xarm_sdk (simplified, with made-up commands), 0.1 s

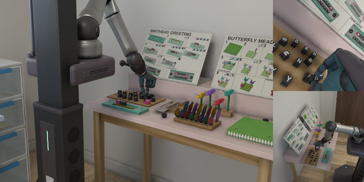R 523 12 62, 7 1 -100, 100 0 7, 3, tips 15 33 124, 16 57 126, 7 45 63, -10 42 56, -22 41 51. Base. Camera -1005 -1054 589, 77 57 -27, 60 -80 2
arm.set_servo_cartesian([522.5, 12.4, 62.3, 176.1, -0.3, 90.1])
arm.set_gripper_position(27)
arm.move_thumb(15.3, 33.2, 124.1)
arm.move_index(16.1, 57.2, 125.5)
arm.move_middle(6.5, 45.3, 63.0)
arm.move_ring(-9.7, 42.4, 56.4)
arm.move_little(-21.7, 41.3, 50.9)
base.move(0.0, 0.0, 0.0)

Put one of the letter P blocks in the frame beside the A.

arm.set_servo_cartesian([457.4, 30.3, 59.8, 173.6, -0.3, 89.6])
arm.set_gripper_position(0)
arm.move_thumb(16.8, 44.4, 120.9)
arm.move_index(17.8, 46.3, 121.8)
arm.move_middle(6.5, 45.3, 62.8)
arm.move_ring(-9.8, 41.7, 56.9)
arm.move_little(-21.0, 40.4, 51.4)
base.move(-0.1, -0.2, 0.0)
